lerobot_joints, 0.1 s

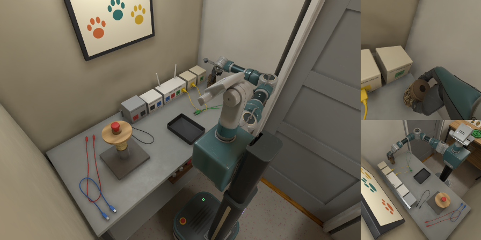R joints 111 81 -115 83 -117 62 -107, 545 -585 98, 16 10 -98, 49 -87 -1, 55, tips 14 13 125, 23 88 129, 6 79 126, -10 43 56, -22 41 51. Torso joints 612. Base. Camera -170 475 961, 48 -49 -73, -70 -71 2
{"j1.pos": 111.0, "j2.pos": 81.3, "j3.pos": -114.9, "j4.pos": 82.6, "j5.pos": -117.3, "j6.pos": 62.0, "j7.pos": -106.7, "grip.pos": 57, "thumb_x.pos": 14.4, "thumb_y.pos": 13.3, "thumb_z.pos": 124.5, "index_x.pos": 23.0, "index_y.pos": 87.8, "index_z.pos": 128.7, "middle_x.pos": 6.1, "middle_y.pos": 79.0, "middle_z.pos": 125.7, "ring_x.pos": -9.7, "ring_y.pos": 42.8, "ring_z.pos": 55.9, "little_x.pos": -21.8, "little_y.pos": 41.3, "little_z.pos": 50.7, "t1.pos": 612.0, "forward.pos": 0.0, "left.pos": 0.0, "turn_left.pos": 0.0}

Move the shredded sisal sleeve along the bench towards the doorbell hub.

{"j1.pos": 111.0, "j2.pos": 81.3, "j3.pos": -114.9, "j4.pos": 82.6, "j5.pos": -117.4, "j6.pos": 61.9, "j7.pos": -106.6, "grip.pos": 42, "thumb_x.pos": 15.4, "thumb_y.pos": 28.3, "thumb_z.pos": 122.5, "index_x.pos": 23.0, "index_y.pos": 92.3, "index_z.pos": 127.0, "middle_x.pos": 6.0, "middle_y.pos": 65.8, "middle_z.pos": 122.6, "ring_x.pos": -9.8, "ring_y.pos": 43.0, "ring_z.pos": 55.8, "little_x.pos": -21.4, "little_y.pos": 41.4, "little_z.pos": 50.6, "t1.pos": 612.0, "forward.pos": 0.1, "left.pos": 0.0, "turn_left.pos": 0.0}
